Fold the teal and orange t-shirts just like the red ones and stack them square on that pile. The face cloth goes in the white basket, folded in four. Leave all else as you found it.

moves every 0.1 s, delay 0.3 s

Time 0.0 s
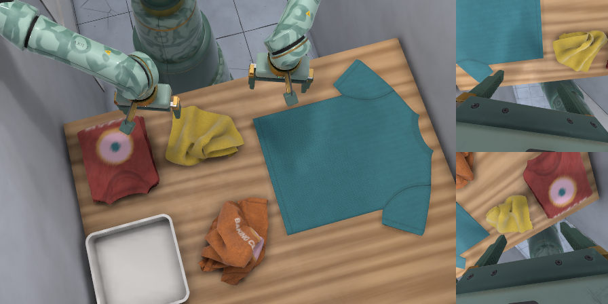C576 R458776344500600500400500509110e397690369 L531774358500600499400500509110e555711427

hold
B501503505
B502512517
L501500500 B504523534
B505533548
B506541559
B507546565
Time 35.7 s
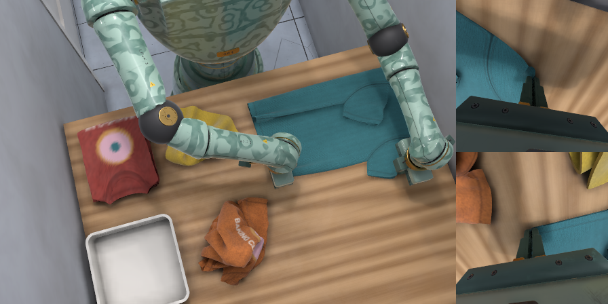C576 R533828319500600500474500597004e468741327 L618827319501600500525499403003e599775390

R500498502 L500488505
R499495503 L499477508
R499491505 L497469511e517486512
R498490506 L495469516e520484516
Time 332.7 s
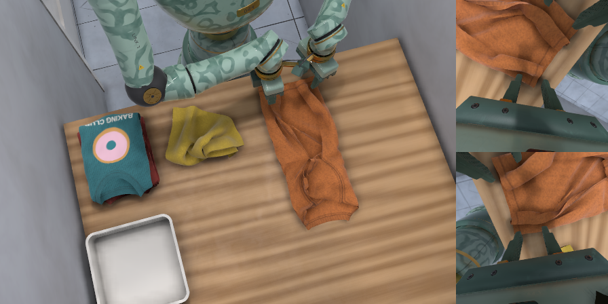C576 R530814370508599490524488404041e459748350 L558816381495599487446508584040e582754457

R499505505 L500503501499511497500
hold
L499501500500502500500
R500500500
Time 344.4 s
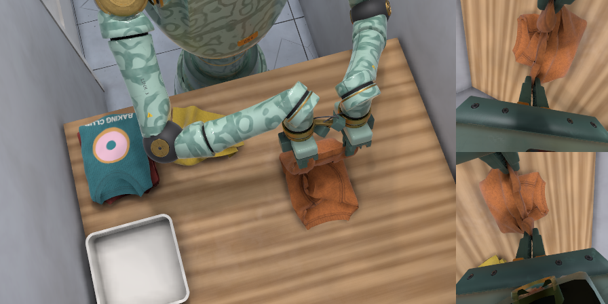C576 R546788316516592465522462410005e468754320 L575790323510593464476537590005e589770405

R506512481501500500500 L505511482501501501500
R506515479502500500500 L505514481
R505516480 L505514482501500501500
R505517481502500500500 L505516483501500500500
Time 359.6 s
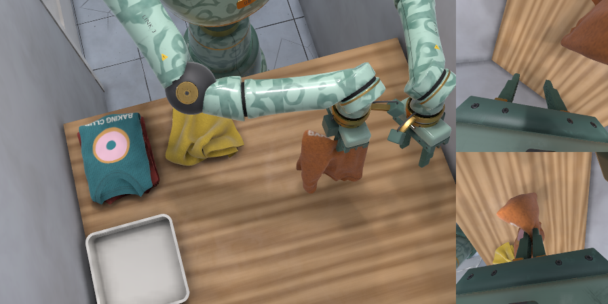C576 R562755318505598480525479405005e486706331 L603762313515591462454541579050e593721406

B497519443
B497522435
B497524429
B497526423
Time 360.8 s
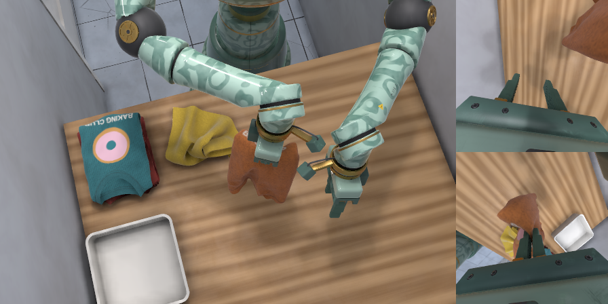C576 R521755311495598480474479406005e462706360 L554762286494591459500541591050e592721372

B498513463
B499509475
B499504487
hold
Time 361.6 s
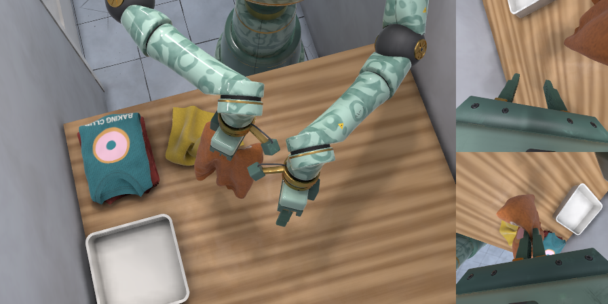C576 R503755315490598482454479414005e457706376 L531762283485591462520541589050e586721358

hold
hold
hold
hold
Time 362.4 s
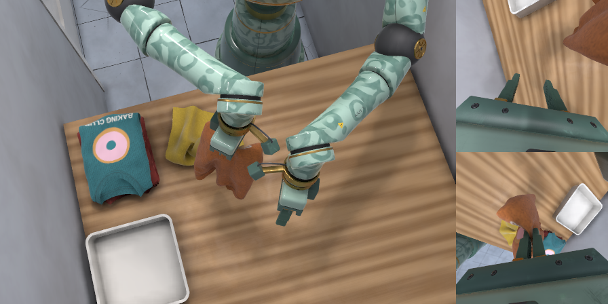C576 R503755315490598482454479414005e457706376 L531762283485591462520541589050e586721358

hold
hold
hold
hold
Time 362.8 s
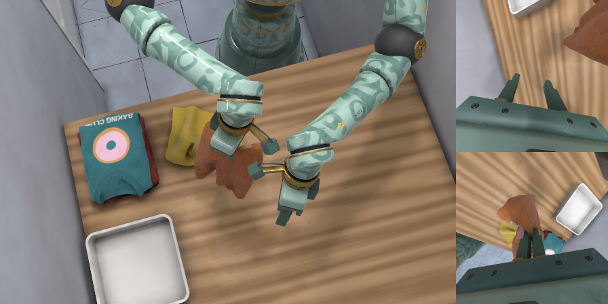C576 R503755315490598482454479414005e457706376 L531762283485591462520541589050e586721358

hold
hold
hold
hold
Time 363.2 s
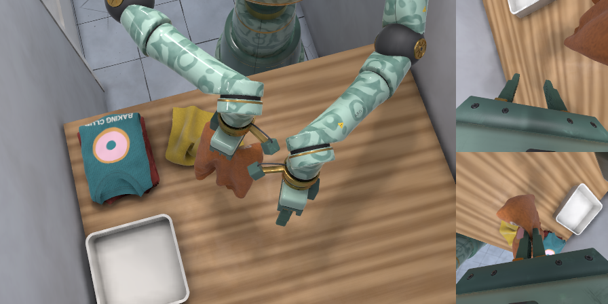C576 R503755315490598482454479414005e457706376 L531762283485591462520541589050e586721358

hold
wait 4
R498499500500504499500
R495499499499508498500
R492499497499513497500
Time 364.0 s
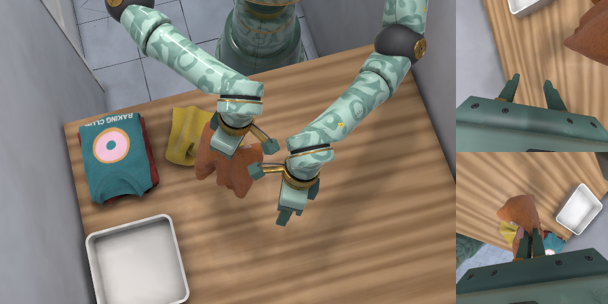C576 R503755315490598482454479414005e457706376 L531762283485591462520541589050e586721358

R490499497498517496500
R489498496498519496500
R489498497498518496500
R488498496498518495500
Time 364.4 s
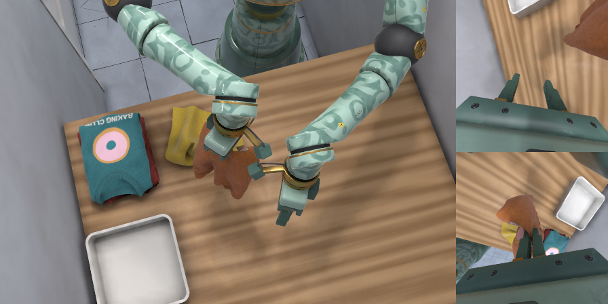C576 R501755314491598482445480419005e456706376 L531762283485591462520541589050e586721358

R488499496498518495500
R488499496499518496500
R488499497499519496500
R488498497498519496500
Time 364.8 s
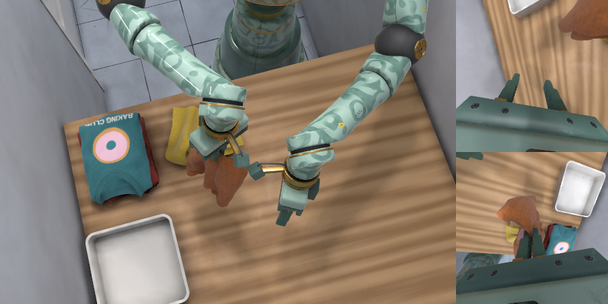C576 R496754312493598481422483440005e453707377 L531762283485591462520541589050e586721358

R488499497498518496500
R488499496498518495500
R488499496498518495500
R487499497499518496500
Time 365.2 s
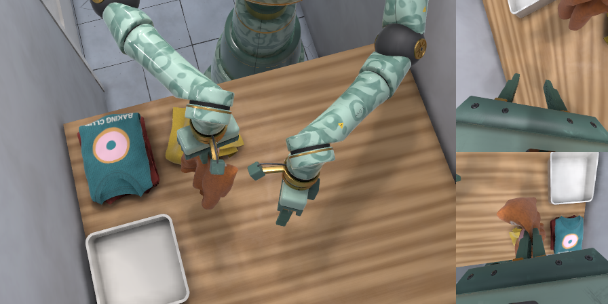C576 R491754311493598481408486463005e450707377 L531762283485591462520541589050e586721358

R487499498499519496500
R487498497499519495500
R488498497499518495500
R488499497499518495500
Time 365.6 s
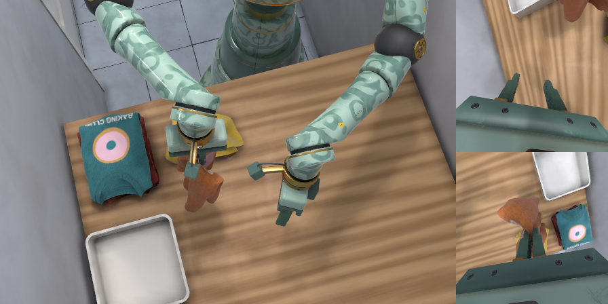C576 R486754309494598481401492489005e447707378 L531762283485591462520541589050e586721358

R488499497499518496500
R488499497500518496500
R487498497500519495500
R487499497499519495500
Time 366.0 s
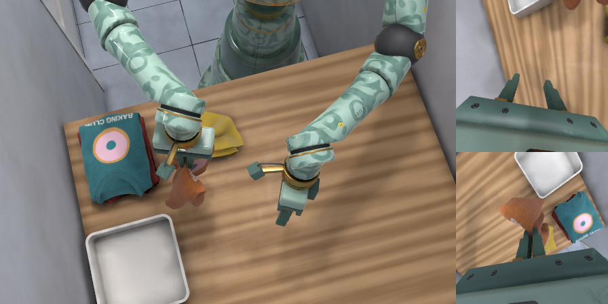C576 R481754308496598481401499515005e444707379 L531762283485591462520541589050e586721358

R486499497499518495500
R486499496499518496500
R485498496499519496500
R485498496499519495500
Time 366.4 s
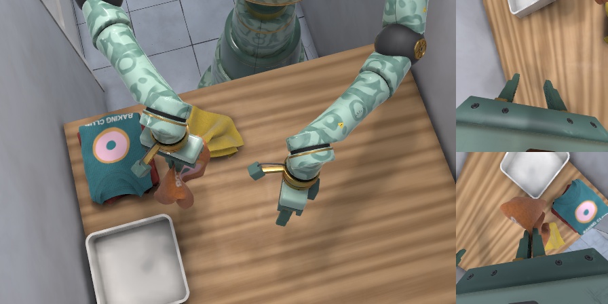C576 R476753306498598481408505538005e442707380 L531762283485591462520541589050e586721358

R483499496499518495500
R481500496500518495500
R480499495500518495500
R478499494499518495500
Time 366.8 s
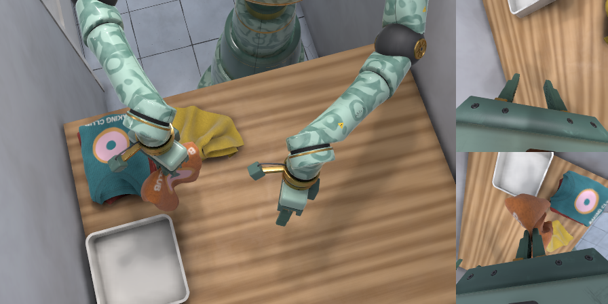C576 R469753305499598480424512564005e440707381 L531762283485591462520541589050e586721358

R476500494499518495500
R472500494500519495500
R472500494500518495500
R472500494500515495500
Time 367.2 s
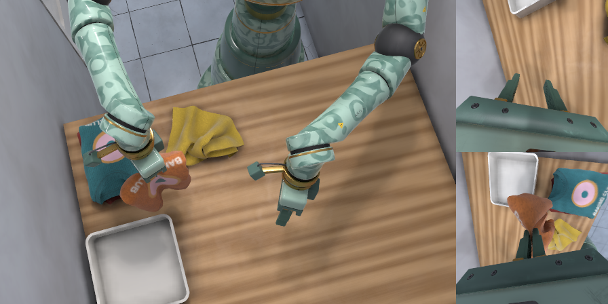C576 R461753303501598480441517579005e437706382 L531762283485591462520541589050e586721358

R472501494500512496500
R472502494500509497500
R473503494500506498500
R477502495500504499500
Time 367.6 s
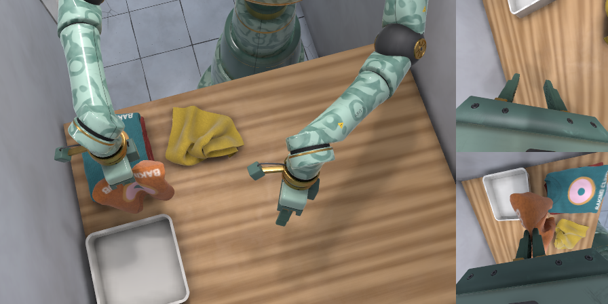C576 R450754300503598480464520591005e435704382 L531762283485591462520541589050e586721358

R483501497500503499500
R491500499
hold
hold
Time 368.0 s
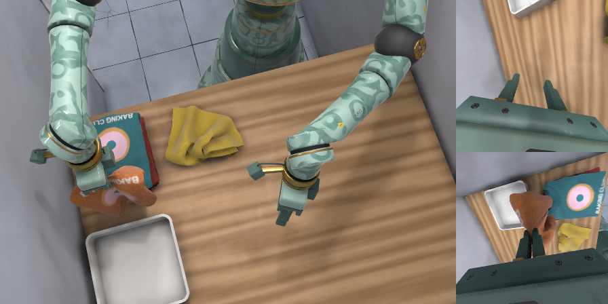C576 R438755298505598480474521594005e434702381 L531762283485591462520541589050e586721358

hold
hold
hold
hold
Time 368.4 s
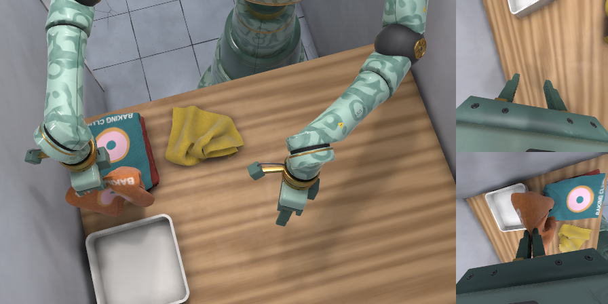C576 R436755297505598480475521595005e434701381 L531762283485591462520541589050e586721358

hold
hold
hold
hold
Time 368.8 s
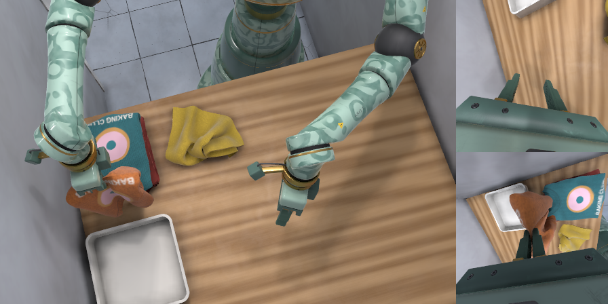C576 R436755297505598480475521595005e434701381 L531762283485591462520541589050e586721358

hold
hold
hold
hold
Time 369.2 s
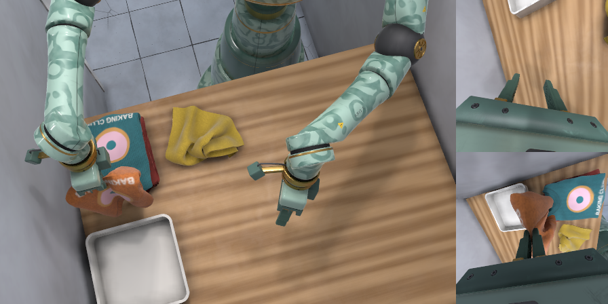C576 R436755297505598480475521595005e434701381 L531762283485591462520541589050e586721358

hold
hold
hold
hold
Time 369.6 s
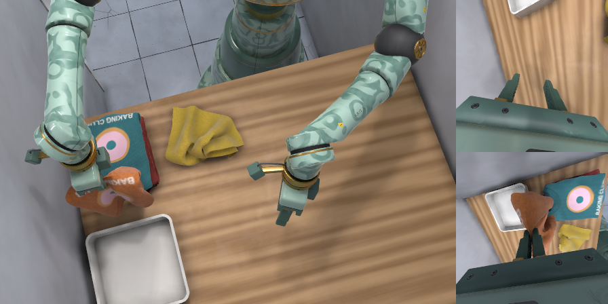C576 R436755297505598480475521595005e434701381 L531762283485591462520541589050e586721358

hold
hold
hold
R500503498
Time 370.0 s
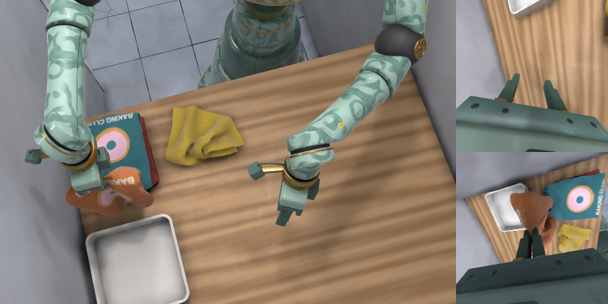C576 R436755297505598480475521595005e434701381 L531762283485591462520541589050e586721358

R500508497499500500500
R500513496
R500517498498501500500
R499518500498501500500
R498518504498500500500
R498514508498500499500
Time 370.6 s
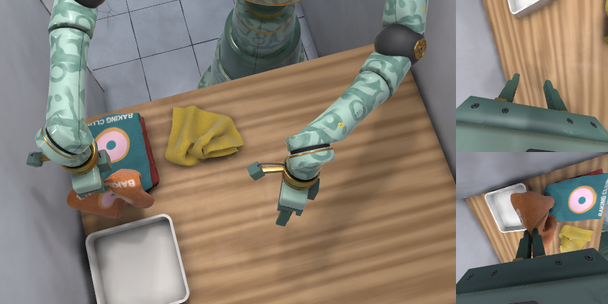C576 R436759296505598479475521594005e436701380 L531762283485591462520541589050e586721358

R497509512497500499500
R495506516
R494505520498500499500
R495505521498500499500
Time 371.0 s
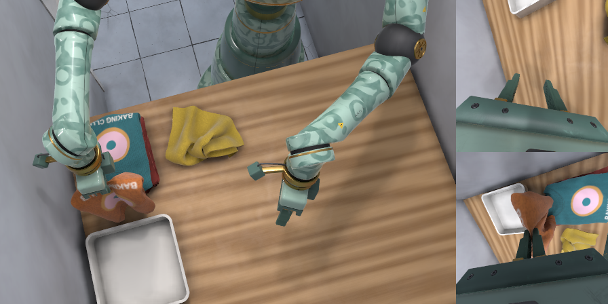C576 R436766297506597477476524594005e435705382 L531762283485591462520541589050e586721358

R495505520498500499500
R495506518498500499500
R495507518
R496507517498500499500e485504518
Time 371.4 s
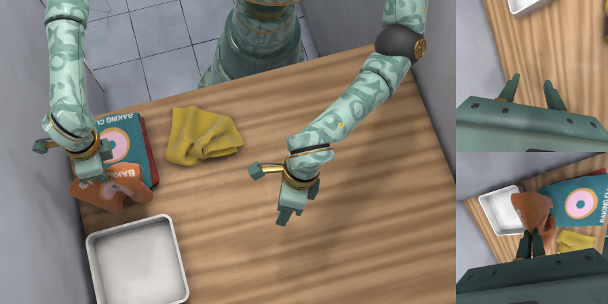C576 R434768305506596473476527593005e427712392 L531762283485591462520541589050e586721358

R496507517498500499500e485504519
R496507517498500499500
R496508517498500499500
R495508516
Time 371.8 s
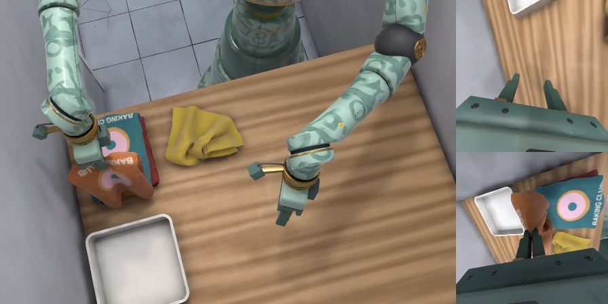C576 R432771311507595471476530592005e420715400 L531762283485591462520541589050e586721358

R495509517498500499500
R496510516
R495510516498500500500
R496508513
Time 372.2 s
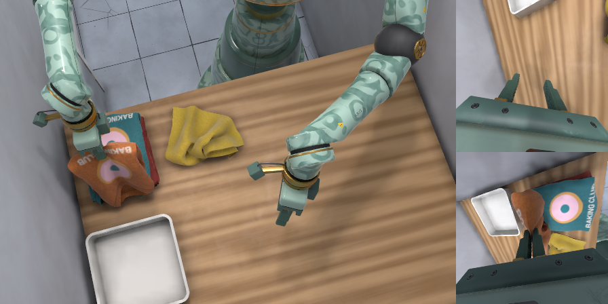C576 R430775319508594468476533591005e415717408 L531762283485591462520541589050e586721358

R498505509499500499500
R499503505
hold
hold
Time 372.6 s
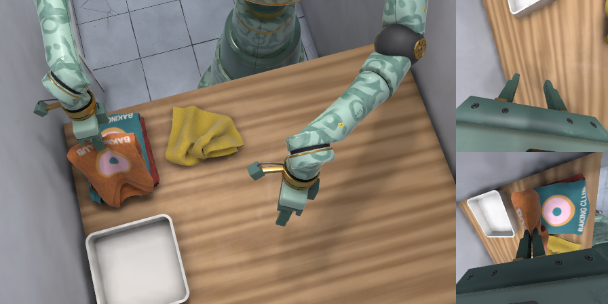C576 R429778324508594466476535591005e412719415 L531762283485591462520541589050e586721358

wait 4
R499502504499500500500
R498505508
R497509512499500500500
R496511514498500500500
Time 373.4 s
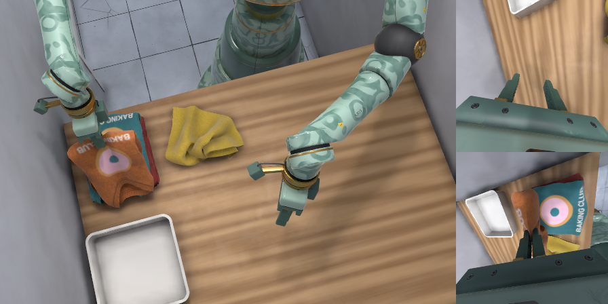C576 R428779326509593466477536590005e412719416 L531762283485591462520541589050e586721358

R495513515498500500500
R495514515498500499500
R496514515498500499500
R496515515498500500500
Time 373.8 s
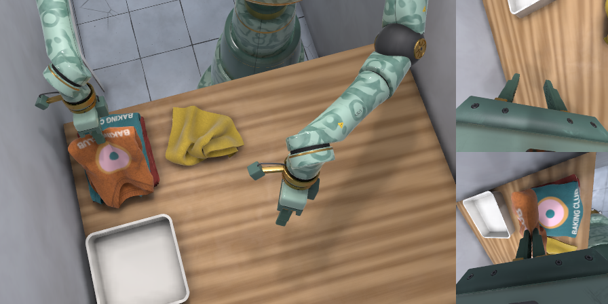C576 R427783330509593464476537590005e410720421 L531762283485591462520541589050e586721358

R496515514498500500500
R496516513
R497516513498500499500
R497517513498500499500
